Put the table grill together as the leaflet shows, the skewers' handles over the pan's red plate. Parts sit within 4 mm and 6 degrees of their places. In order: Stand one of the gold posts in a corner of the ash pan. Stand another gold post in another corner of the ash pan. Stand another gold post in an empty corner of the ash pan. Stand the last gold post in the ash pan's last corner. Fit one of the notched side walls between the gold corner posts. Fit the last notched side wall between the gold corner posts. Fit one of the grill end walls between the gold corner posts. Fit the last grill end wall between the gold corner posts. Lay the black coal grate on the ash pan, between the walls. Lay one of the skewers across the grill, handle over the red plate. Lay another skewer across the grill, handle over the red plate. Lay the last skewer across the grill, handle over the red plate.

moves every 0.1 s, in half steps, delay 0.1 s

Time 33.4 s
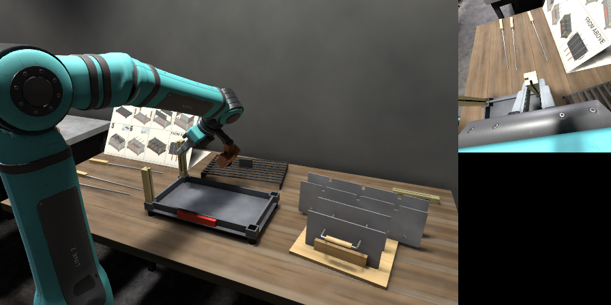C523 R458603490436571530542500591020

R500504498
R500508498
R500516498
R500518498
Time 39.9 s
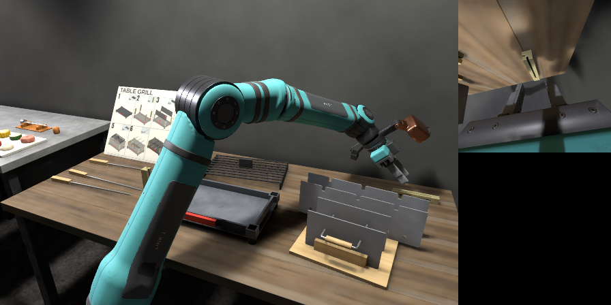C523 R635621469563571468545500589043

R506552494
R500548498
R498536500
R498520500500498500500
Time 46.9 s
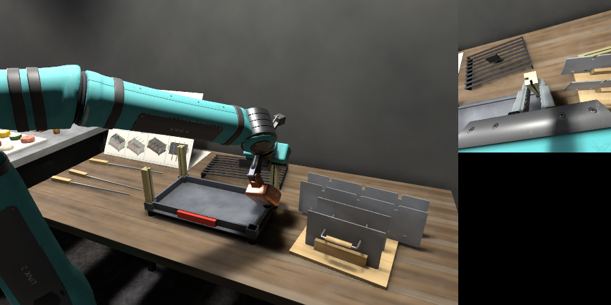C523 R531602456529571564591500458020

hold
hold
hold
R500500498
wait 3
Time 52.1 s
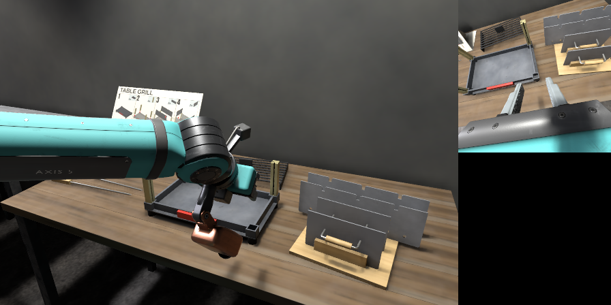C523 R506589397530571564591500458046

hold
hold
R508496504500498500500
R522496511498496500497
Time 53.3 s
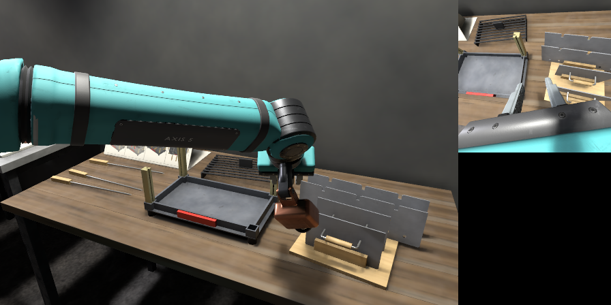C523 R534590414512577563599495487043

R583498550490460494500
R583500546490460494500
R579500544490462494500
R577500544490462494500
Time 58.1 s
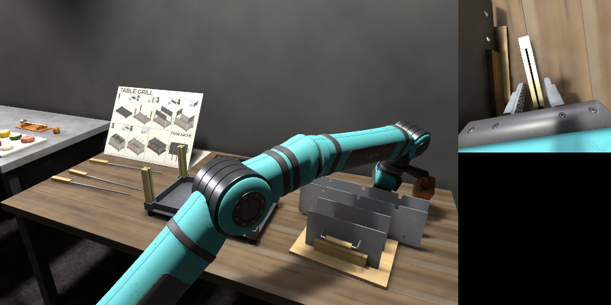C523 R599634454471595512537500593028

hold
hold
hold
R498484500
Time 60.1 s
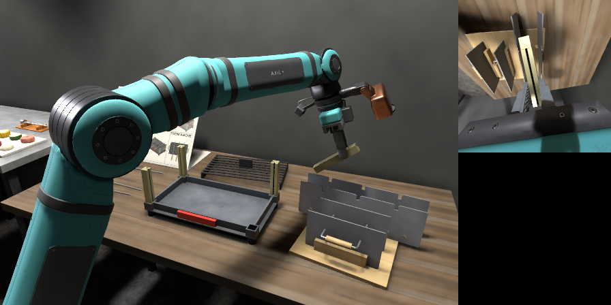C523 R572587440535592484539501592020

R405492458483500462500
R405490458483500462500
R403488458483500462500
R401490458485502462500
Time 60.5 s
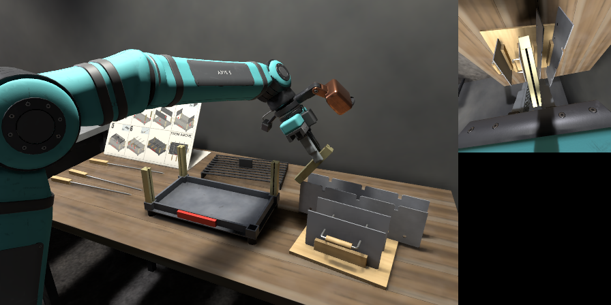C523 R554585432557578474540501592020

R397490457483502462500
R393492455485502462500
R391494453483502464500
R391502455485500468500
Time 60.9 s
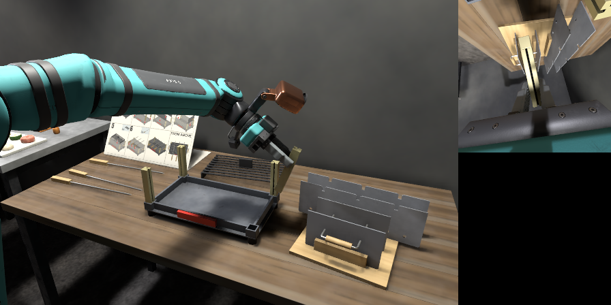C523 R534584424574558467541500591020

R395512455485502470500
R413536462487502472500
R435560472489502476500
R466570485492502484500
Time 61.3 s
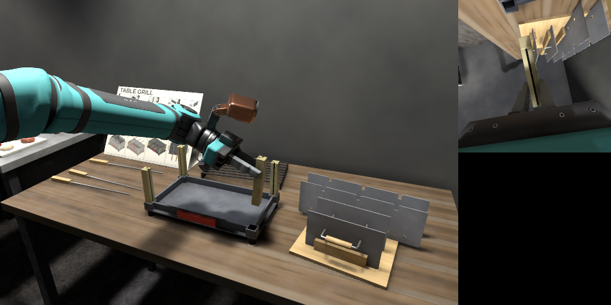C523 R516588416584538462541500591020

R486562492496502490500
R498538496
R498516496500500498500
hold
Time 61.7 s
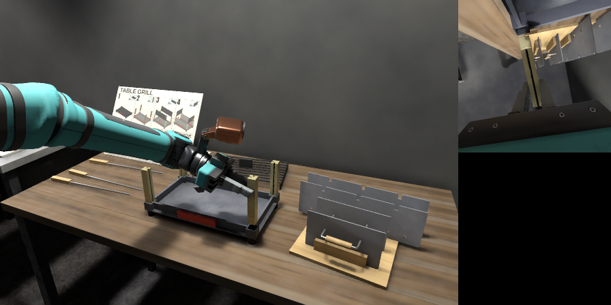C523 R513599415586532461542500591020

hold
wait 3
R502498498
hold
R502498498
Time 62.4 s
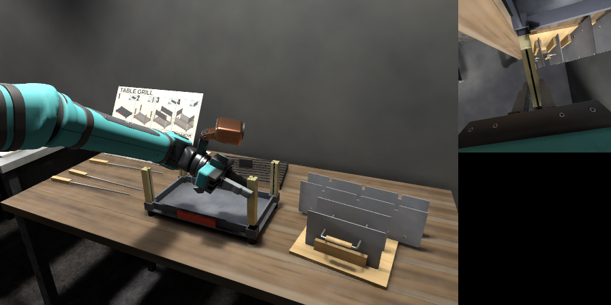C523 R513599415586532461541500591020

hold
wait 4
R500502498
R498506498
R498510498
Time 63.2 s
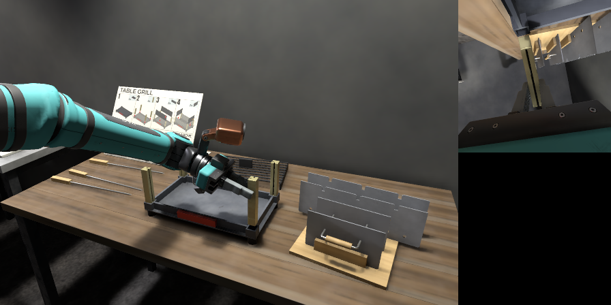C523 R513599415586532461541500591020

R498510498
R500510498
R500508498
R500506498
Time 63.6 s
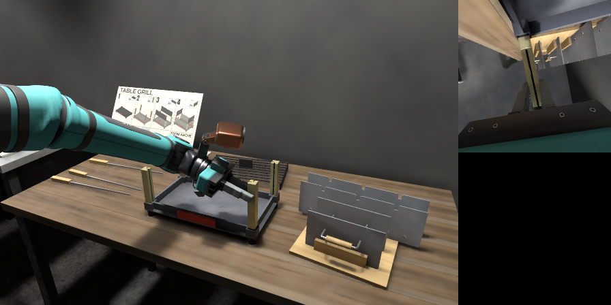C523 R513602415586532461541500591020

hold
hold
hold
R498502498
R498508498
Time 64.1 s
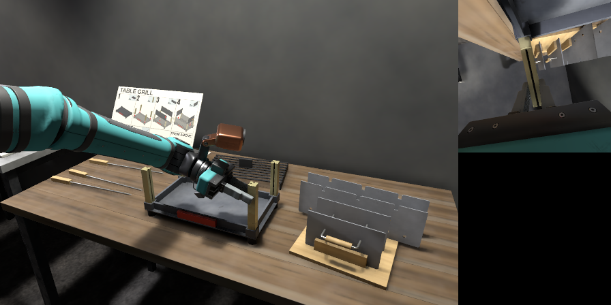C523 R513603415586532461541500591020

R500514498
R500518498
R500516498
R500512498500500500525
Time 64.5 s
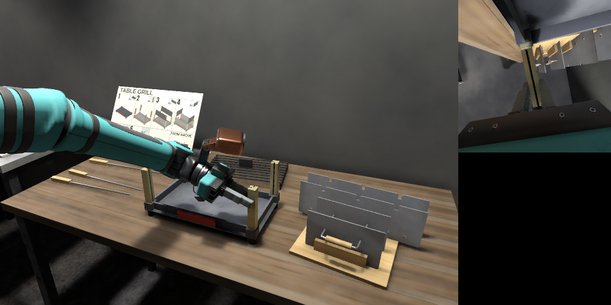C523 R513606415586532461541500591020

hold
hold
hold
R498498498
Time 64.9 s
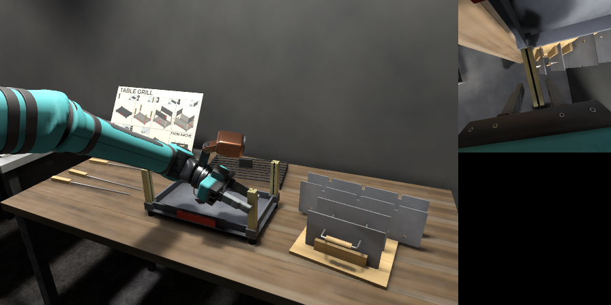C523 R513607415586532461541500591045

hold
hold
hold
hold
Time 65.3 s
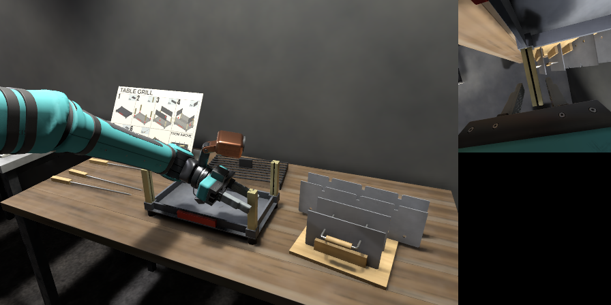C523 R513607415586532461541500591045

hold
hold
hold
hold
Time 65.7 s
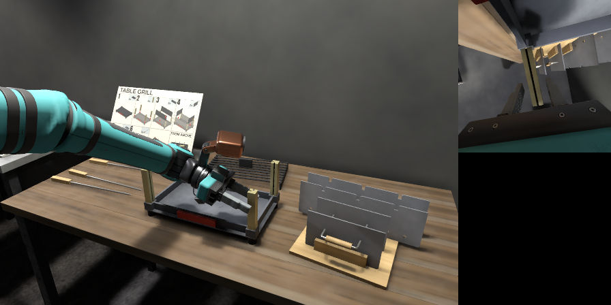C523 R513607415586532461541500591045

hold
hold
hold
hold
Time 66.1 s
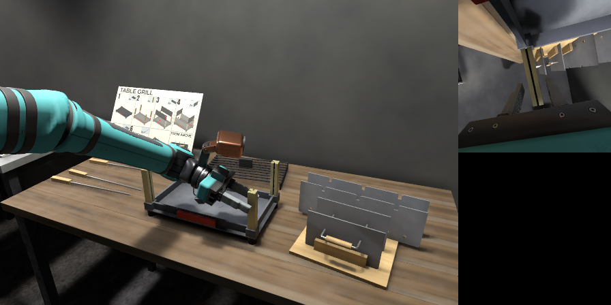C523 R513607415586532461541500591045

hold
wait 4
R492490502
R482480506
R468458513500500502500
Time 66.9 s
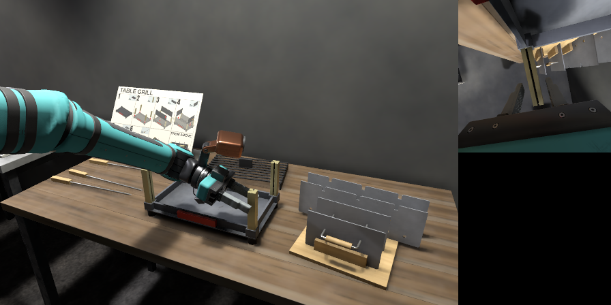C523 R513607415586532461541500591045

R462436517502500504500
R484416514504502508500
R518414514506504512486
R564434516508504516500
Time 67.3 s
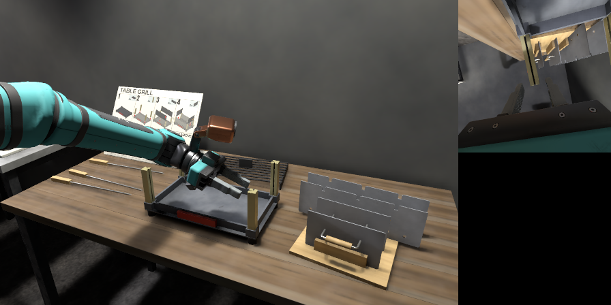C523 R507597418585534461542500591045

R597460522510504518500
R615482523510504518500
R619494525510506518500
R619500523513506520500
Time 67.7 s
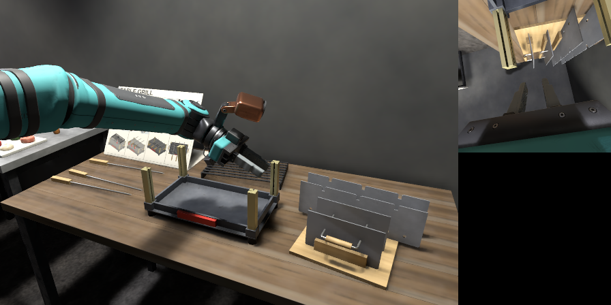C523 R520588422580545461544500590031

R619502525513506522500
R619502525513504522500
R617504525513504522500
R617504525513504520500
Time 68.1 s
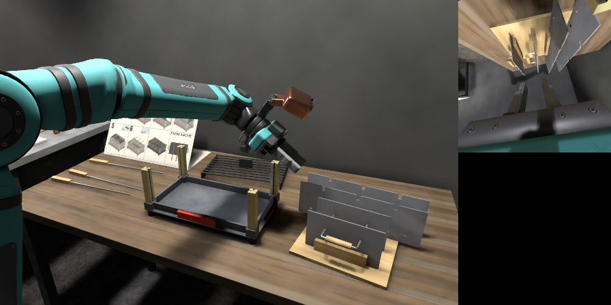C523 R546588427570560461548500588031

R617504525511506520500
R617504527511506520500
R617506527510504518500
R617508525510504516500
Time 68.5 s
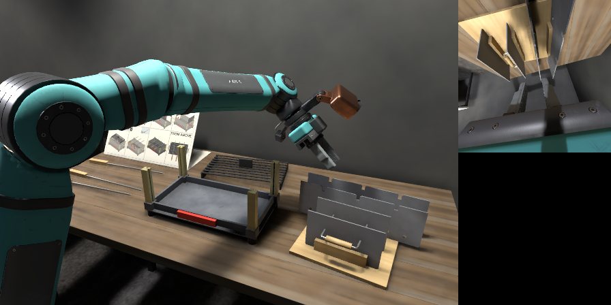C523 R568589432559572464551501586031

R609516523508504514500
R580534518506502510500
R546548511504502506500
R518544504504500504500
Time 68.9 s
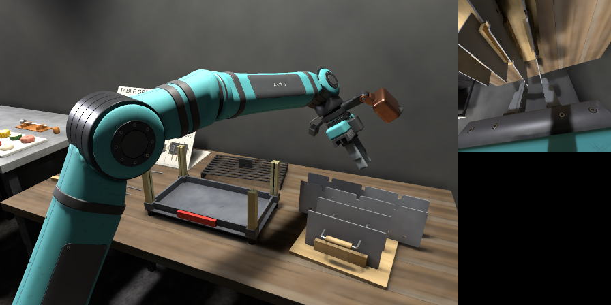C523 R589593437550580467554501584031

R504530500502500502500
R498516500
hold
hold
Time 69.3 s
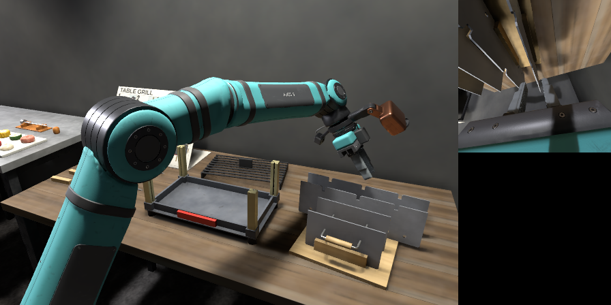C523 R591600437549581468554501584031

hold
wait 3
R496496500
hold
hold
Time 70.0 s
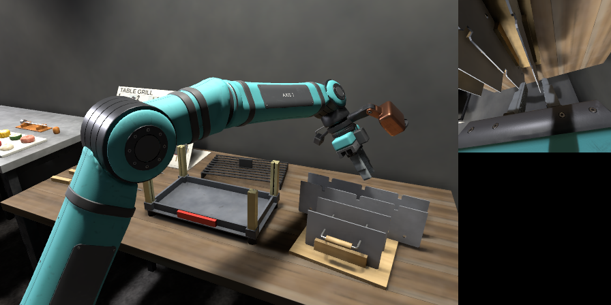C523 R591601438549581468554501584031

hold
R498512498
R498530498
R498550498
R498558498
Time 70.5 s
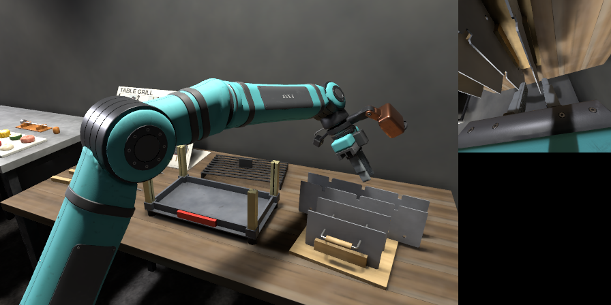C523 R591603437549581468554501584031

R498552498
R498540500
R498522500
R498512500
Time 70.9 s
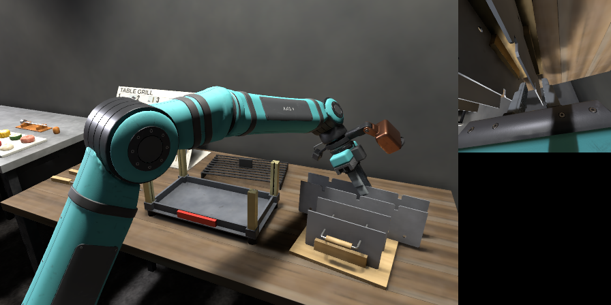C523 R591613437549581468554501584031

hold
hold
hold
R498496498500500500469
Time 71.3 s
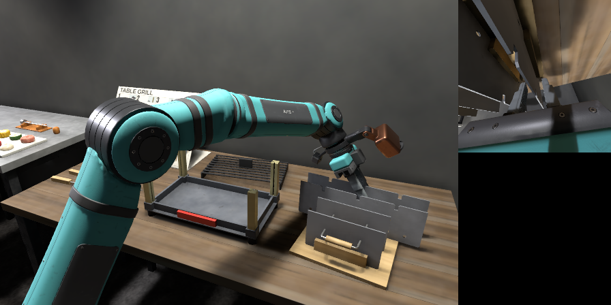C523 R591615437549581468554501584031

hold
hold
hold
hold
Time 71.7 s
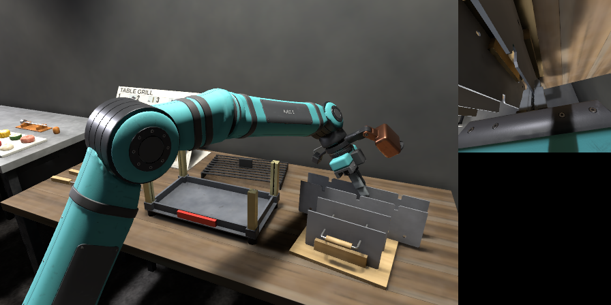C523 R591615437549581468554501584002

hold
R498486500
R498474500
R498454498
R496440498
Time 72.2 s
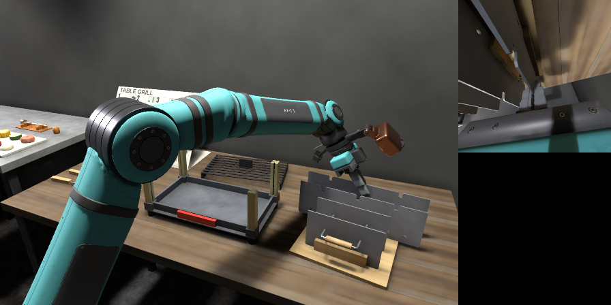C523 R591613437549581468554501584003

R492420500
R484402504
R464394513500498498500
R445396521500498498500
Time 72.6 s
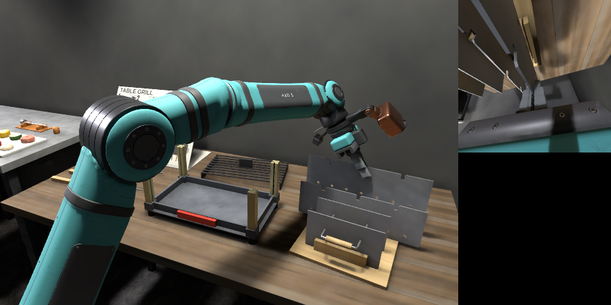C523 R589599438549581468554501584003

R423406528500496498500
R411418532500496500500
R401432535500496500500
R397440537500496500500
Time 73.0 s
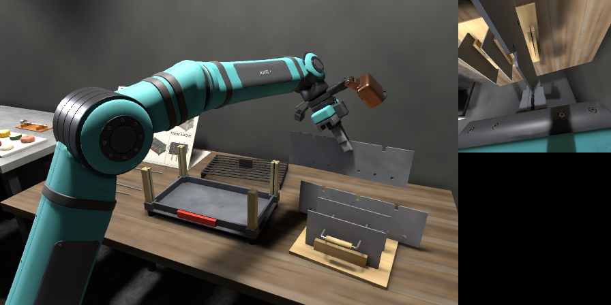C523 R575582443550581469552501586003

R393452537500494500500
R389462539500494500500
R385474541500494500500
R385482541500494500500
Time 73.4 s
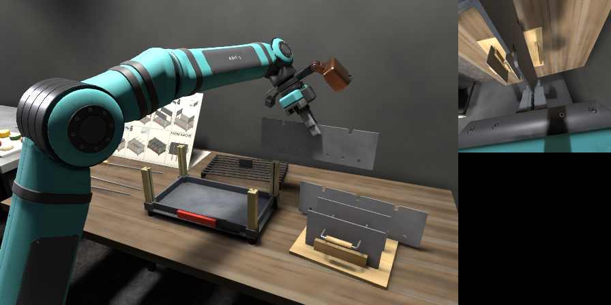C523 R555574450551581471549501587003

R385490541500494500500
R385494541502496500500
R383496541502496500500
R383496541500496500500
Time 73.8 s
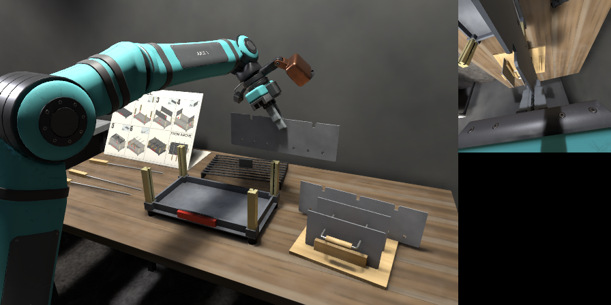C523 R534573459552581473546500589003

R383496539500494500500
R385498541
R387498539500496502500
R393498537
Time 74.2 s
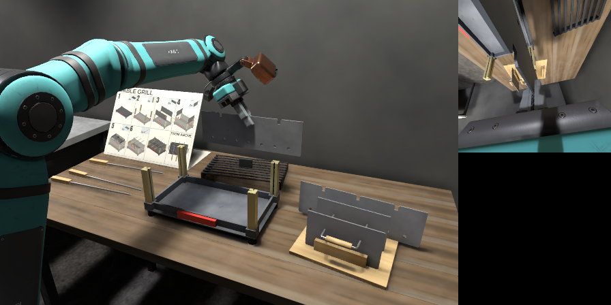C523 R512573467553581474543500590003

R415504528500498500500
R440510520502498500500
R470508509
R490502502
